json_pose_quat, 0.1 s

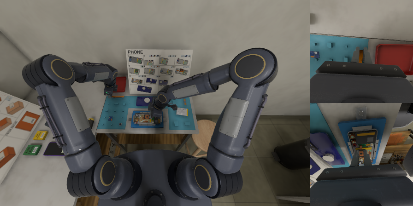R 382 23 807, 0 34 -94, -100 1 0, 12. L 543 312 795, 1 29 -96, 100 -2 1, 12. Base. Head 0 56. Camera 44 1 1444, 56 0 -83, 0 -100 0
{"right": {"position": [0.382, 0.023, 0.807], "rotation": [0.124, -0.692, 0.700, 0.123], "gripper": 0.012}, "left": {"position": [0.543, 0.312, 0.795], "rotation": [0.101, -0.705, -0.694, -0.106], "gripper": 0.012}, "base": [0.000, 0.000, 0.000], "head": [0.000, 0.977]}

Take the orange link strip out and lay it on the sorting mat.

{"right": {"position": [0.382, 0.022, 0.805], "rotation": [0.125, -0.691, 0.701, 0.123]}, "left": {"position": [0.542, 0.312, 0.795], "rotation": [0.101, -0.705, -0.694, -0.107], "gripper": 0.009}}
